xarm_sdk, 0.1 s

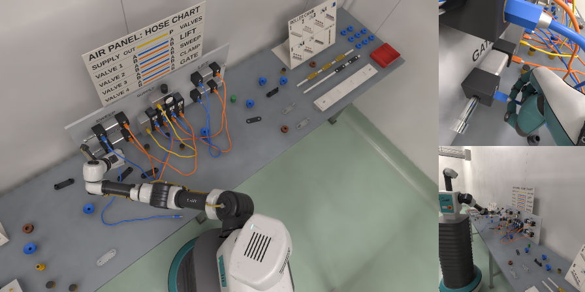R 468 -583 942, 20 -35 -92, -87 -50 0, 0, tips 17 37 106, 20 55 108, 7 44 64, -10 42 57, -22 41 52. Base. Camera 199 24 2301, -16 -41 -90, -98 14 11
arm.set_servo_cartesian([467.8, -583.1, 941.6, -179.9, -23.8, -60.3])
arm.set_gripper_position(0)
arm.move_thumb(17.1, 37.1, 105.5)
arm.move_index(20.0, 54.5, 108.1)
arm.move_middle(6.6, 44.4, 63.5)
arm.move_ring(-10.3, 42.4, 57.0)
arm.move_little(-21.9, 41.1, 51.6)
base.move(0.0, 0.0, 0.0)

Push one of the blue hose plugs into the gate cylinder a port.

arm.set_servo_cartesian([468.1, -582.1, 941.3, -179.9, -23.8, -60.2])
arm.set_gripper_position(74)
arm.move_thumb(18.1, 28.1, 107.5)
arm.move_index(18.0, 65.5, 108.1)
arm.move_middle(6.6, 43.8, 71.2)
arm.move_ring(-10.3, 41.4, 63.0)
arm.move_little(-20.9, 39.1, 58.6)
